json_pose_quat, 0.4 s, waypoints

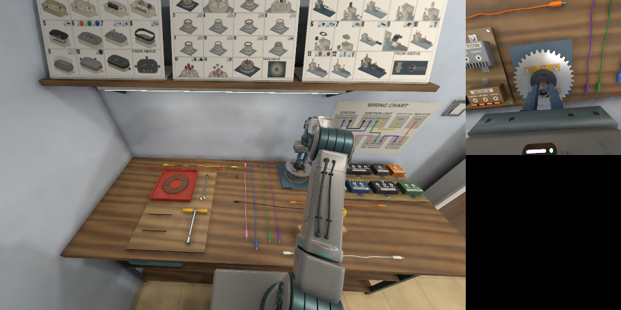R 692 -195 132, 0 -1 -100, 3 100 -1, 21. Base. Head 2 41. Camera 7 154 761, 75 3 -66, 4 -100 0
{"arm": {"position": [0.692, -0.195, 0.132], "rotation": [0.000, -0.017, -1.000, 0.003], "gripper": 0.021}, "base": [0.000, 0.000, 0.000], "head": [0.040, 0.719]}

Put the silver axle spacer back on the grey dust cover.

{"arm": {"position": [0.690, -0.196, 0.131], "rotation": [0.001, -0.022, -1.000, 0.003], "gripper": 0.000}, "base": [0.000, 0.000, -0.001]}
